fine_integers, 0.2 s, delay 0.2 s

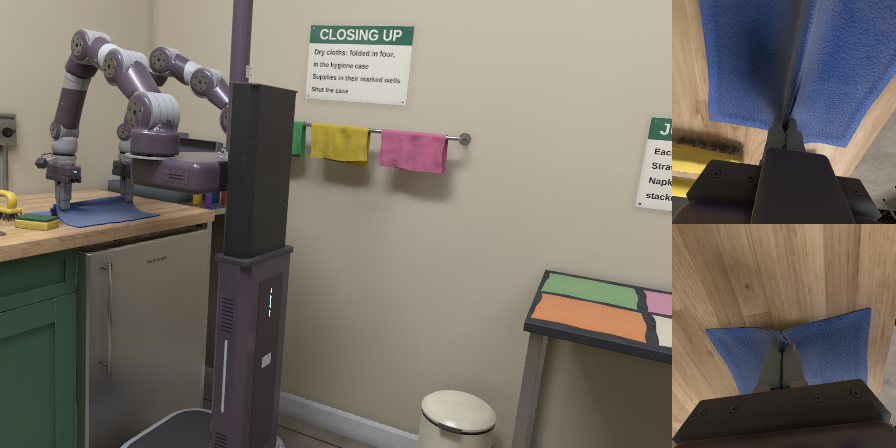R 472 -129 959, 3 0 -100, -100 1 -3, 7. L 473 121 957, 3 0 -100, -100 2 -3, 7. Base. Camera -944 1264 1270, 40 -90 -18, -90 -42 9
47177,-12868,95922,-21947,22128,-310,676,47337,12101,95741,-21893,22229,-341,732,0,0,0

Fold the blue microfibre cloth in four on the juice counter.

48968,-12889,101970,-21244,21419,-1730,453,49099,12083,101702,-21252,21444,-1766,416,-1,11,4
